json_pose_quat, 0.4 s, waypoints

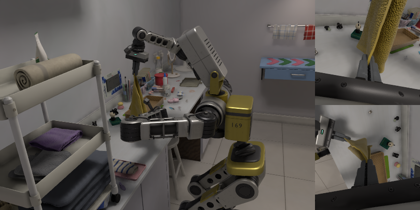R 482 -57 1113, 22 -1 -98, 98 -1 22, 2. L 440 -14 878, 75 -55 -37, -60 -80 0, 3. Base. Camera -159 1219 1492, 35 -86 -37, -93 -36 -6
{"right": {"position": [0.482, -0.057, 1.113], "rotation": [0.080, 0.707, 0.699, 0.074], "gripper": 0.002}, "left": {"position": [0.440, -0.014, 0.878], "rotation": [0.177, 0.786, -0.259, 0.533], "gripper": 0.003}, "base": [0.000, 0.000, 0.000]}

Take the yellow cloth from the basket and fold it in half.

{"right": {"position": [0.480, -0.057, 1.114], "rotation": [0.078, 0.707, 0.700, 0.071], "gripper": 0.000}, "left": {"position": [0.438, -0.004, 0.882], "rotation": [0.169, 0.790, -0.285, 0.516], "gripper": 0.000}}
